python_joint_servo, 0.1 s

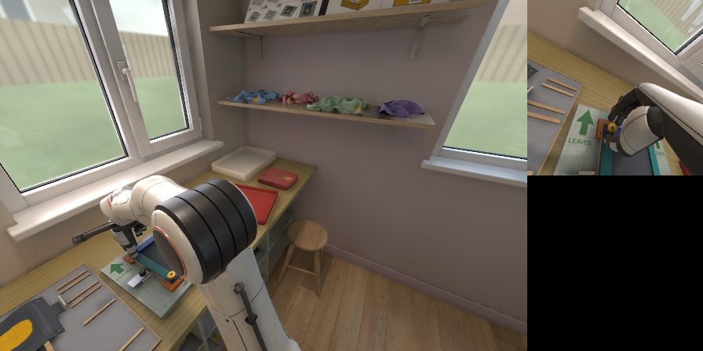R joints -8 16 101 -17 31 6, 705 98 865, 0 1 -100, 100 2 0, 30, tips 22 40 177, 34 92 178, 9 92 178, -14 58 94, -30 55 84. Torso joints 359. Base. Camera 8 95 1452, 64 -59 -49, -68 -73 0
arm.servo_j([-0.140, 0.274, 1.771, -0.291, 0.534, 0.107])
arm.gripper.move(0.030)
arm.move_thumb(0.022, 0.040, 0.177)
arm.move_index(0.034, 0.092, 0.178)
arm.move_middle(0.009, 0.092, 0.178)
arm.move_ring(-0.014, 0.058, 0.094)
arm.move_little(-0.030, 0.055, 0.084)
torso.move(0.359)
base.move(0.000, 0.000, 0.000)

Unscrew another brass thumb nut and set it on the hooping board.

arm.servo_j([-0.194, 0.280, 1.762, -0.599, 0.616, 0.520])
arm.gripper.move(0.031)
arm.move_thumb(0.022, 0.040, 0.176)
arm.move_little(-0.030, 0.056, 0.085)
